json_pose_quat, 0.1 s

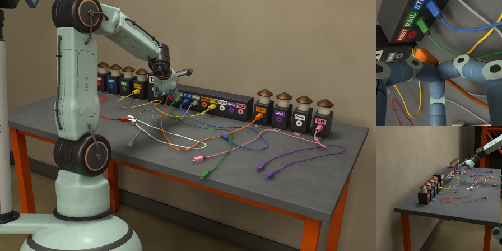R 476 -228 104, 69 -13 -71, -66 28 -70, 0, tips 0 -8 131, 8 2 134, -8 2 134. Base. Camera -1051 -278 582, 93 -1 -37, -1 -100 2
{"arm": {"position": [0.476, -0.228, 0.104], "rotation": [0.264, -0.533, 0.756, -0.275], "gripper": 0.000, "thumb": [0.000, -0.008, 0.131], "index": [0.008, 0.002, 0.134], "middle": [-0.008, 0.002, 0.134]}, "base": [0.000, 0.000, 0.000]}

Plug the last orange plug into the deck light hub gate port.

{"arm": {"position": [0.472, -0.275, 0.080], "rotation": [0.257, -0.469, 0.798, -0.279], "gripper": 0.011, "thumb": [0.000, 0.004, 0.121], "index": [-0.016, -0.009, 0.111], "middle": [0.015, -0.008, 0.112]}}
